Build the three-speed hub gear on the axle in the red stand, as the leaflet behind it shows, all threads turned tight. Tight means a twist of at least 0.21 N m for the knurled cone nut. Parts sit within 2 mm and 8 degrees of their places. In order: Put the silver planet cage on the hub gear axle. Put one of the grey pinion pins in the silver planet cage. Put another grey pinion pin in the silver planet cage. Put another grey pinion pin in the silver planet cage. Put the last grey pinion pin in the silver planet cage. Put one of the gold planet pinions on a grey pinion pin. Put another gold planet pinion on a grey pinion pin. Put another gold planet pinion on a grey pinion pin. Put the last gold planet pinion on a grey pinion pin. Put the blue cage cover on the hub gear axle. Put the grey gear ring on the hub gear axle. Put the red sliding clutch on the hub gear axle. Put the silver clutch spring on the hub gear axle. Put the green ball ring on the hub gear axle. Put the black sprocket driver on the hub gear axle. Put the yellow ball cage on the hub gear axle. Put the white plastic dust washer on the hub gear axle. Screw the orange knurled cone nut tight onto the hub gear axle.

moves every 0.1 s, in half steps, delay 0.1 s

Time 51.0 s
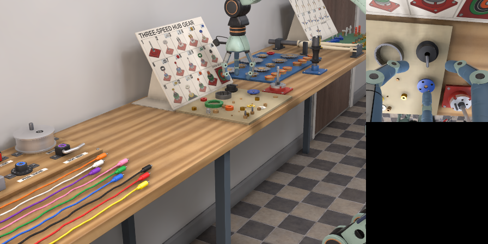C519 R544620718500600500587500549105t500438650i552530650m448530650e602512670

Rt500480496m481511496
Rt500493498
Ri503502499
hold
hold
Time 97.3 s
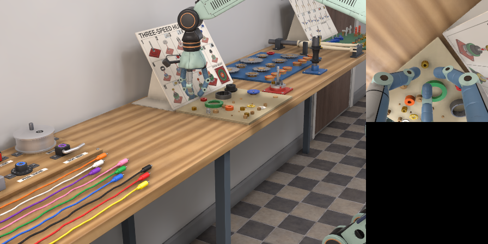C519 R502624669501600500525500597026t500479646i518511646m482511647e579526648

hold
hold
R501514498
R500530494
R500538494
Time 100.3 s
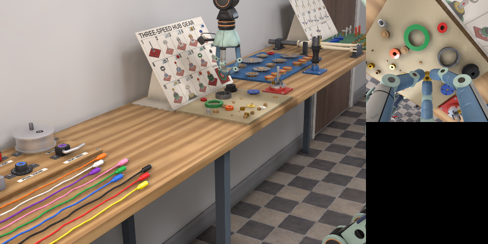C519 R537607691500600499540501592010t500487647i512507647m489507647e604499655

R599468564501514498500
R599472566501514498500
R599478566499512498500
R602482569499514498500
R597492564501512498500
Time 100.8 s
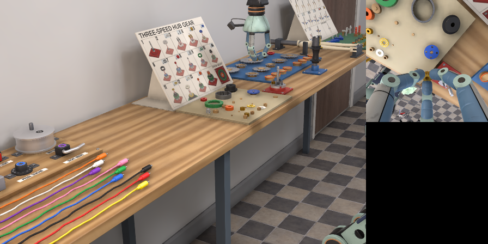C519 R562600707500600499550501587010t500487647i512507647m489507647e616492657

R586504557502510499500
R566524542500508500500
R538546525
R513562511
R503572503501500498500
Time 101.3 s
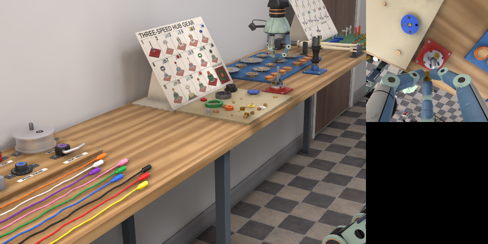C519 R580609719500600499556501583010t500487647i512506646m489507647e622492664

R500562500
R500542500
R500522500m511492494
R500508500
hold
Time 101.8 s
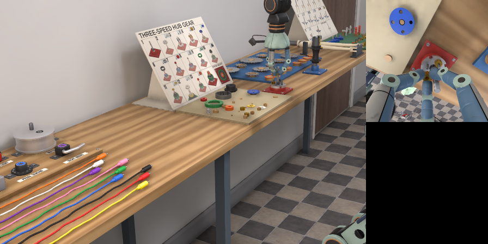C519 R581619719501600500556500583010t500487647i512506646m489507647e619496668

R500500500
hold
R500504500
R500510500
R500516500
R500522500
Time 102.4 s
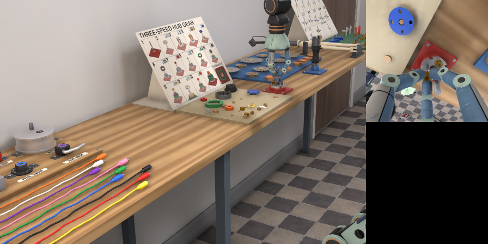C519 R581620719501600500556500583010t500487647i512506646m489507647e619497668

R501524502
R501520502
R501510502
hold
hold
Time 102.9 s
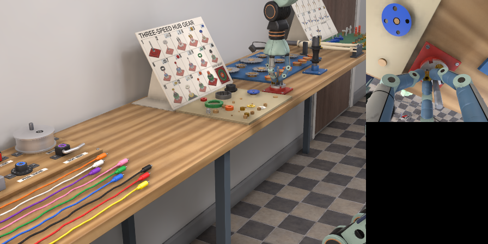C519 R581625719501600500556500583010t500487647i512506646m489507647e617499671

Rt500507497i492496496m508494495
R500496500t500502499i497499499m503498499
Rt500499500i501500500m499501500
R500496500t500497500i503501500m497502500
Rt500496500i504502500m496502500
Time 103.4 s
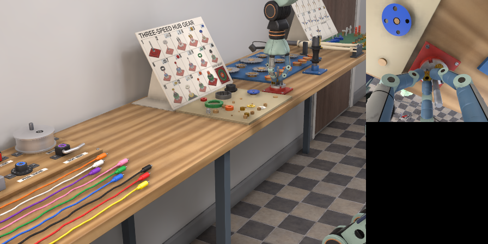C519 R581625719500600500556500583012t500486647i513507647m488507648e617499670

hold
Ri501501500m497501500
hold
R499498498m500500499
R499488498
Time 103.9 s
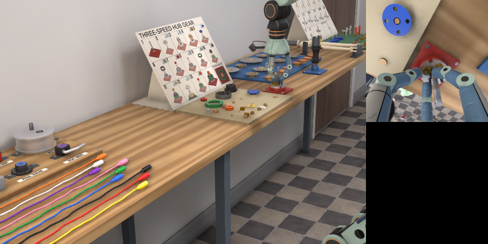C519 R581624719500600500556500583020t500482647i516509647m484509647e618499670

R496474495t500497500i502502500m498501500
R485458477500496500500
R471448456500490500500
R456456433500482500500m499501500
R445470414500476500500i501500500
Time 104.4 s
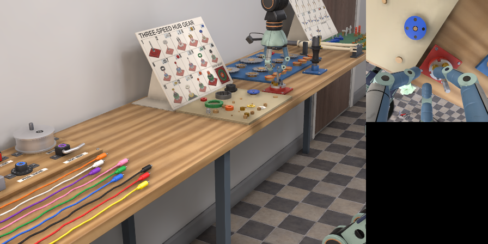C519 R576614712500600500551500586025t500479647i518510647m482510647e619494664

R436486406498474501500
R433498402498472501500
R436508404498472501500
R435516402498472501500
R436524404500474500500
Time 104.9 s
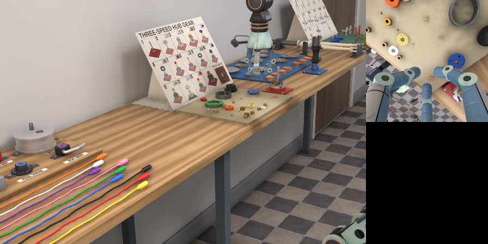C519 R558613686500600500528500596026t500479647i518510647m482510647e615491653

R437530408500474500500
R447534421498478501500
R458536437499484502500
R472532458499490502500
R486524479
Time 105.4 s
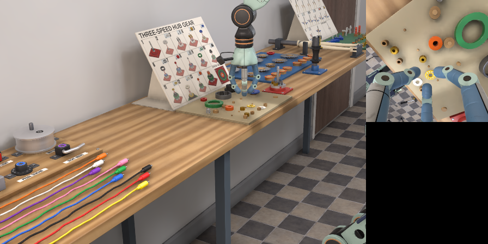C519 R544622664501600501508499600026t500479647i518510647m482510647e603496646

R496512493
hold
hold
hold
R500516500
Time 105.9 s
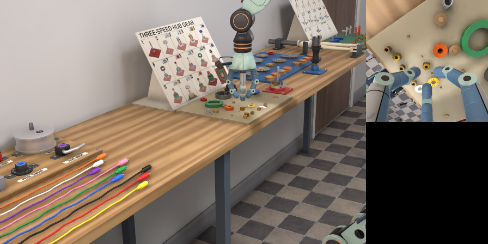C519 R543624663500600500507500600026t500479647i518510647m482510647e601498646

R499532498
R499536498
R499534498
R500526500
R500516500t500506500i495497500m505497500
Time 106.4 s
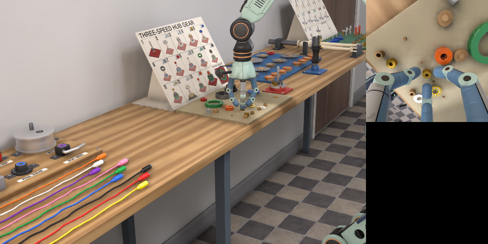C519 R543632662500600500507500600026t500479647i518510647m482510647e597502647

R500508500
Rt500506500i495497500m505497500
Rt500506500i495497500m505497500
Rt500506500i495497500m505497500
Rt500502499i498499499m502499499
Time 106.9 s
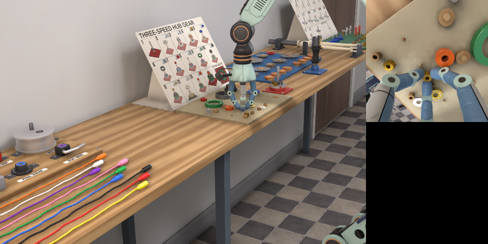C519 R543633662500600500507500600012t500487648i513507648m487507648e596503648

Rt500504497i494497496m507496496
Rt500508495i490494493m511494493
Rt500510495i488493493m512493493
R500498500
R500490500
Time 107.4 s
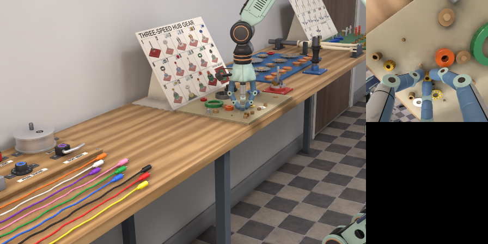C519 R543633662500600500507500600010t500488647i512506646m488507647e596503648

R502478501
R512462513500494500500
R525450528499488498500
R539444549499476498500
R549444565500466500500
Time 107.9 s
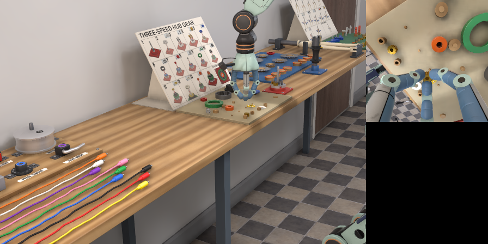C519 R547624667500600500500500600010t500488647i512506646m488507647e602498648

R557446578500460500500
R560448581499458498500
R560452581499456498500
R562456582502454499500
R563458584502454499500
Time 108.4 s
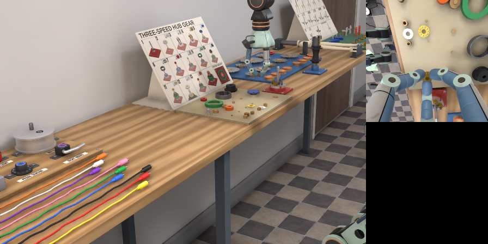C519 R563610688500600499462501592010t500488647i512506646m488507647e616489652

R562462582501454498500
R563466584501452498500
R563474584500454500500
R560486581500458500500
R550504567501464498500
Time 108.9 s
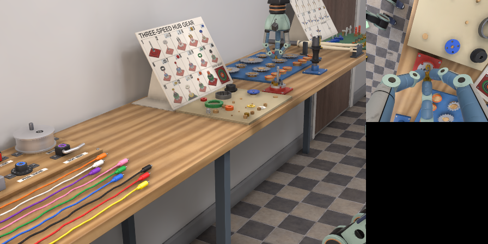C519 R582600714500600499424500565010t500488647i512506646m488507647e627487658

R533530545501478498500
R517554522502490499500
R505568509
R501570502
R500552500
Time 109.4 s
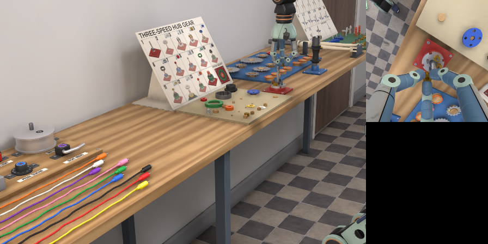C519 R587613720500600499417500556010t500488647i512506646m488507647e624492665

R499532498
R501516498
hold
hold
hold
R498506501
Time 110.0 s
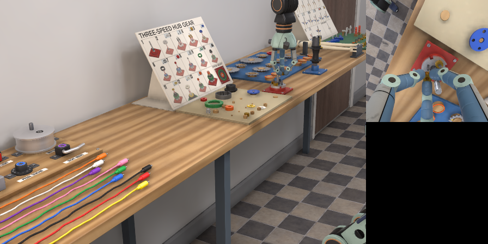C519 R587619720500600500417500556010t500488647i512506646m488507647e622495668

R499514502
R499520502
R498524501
R498522501
R500516500
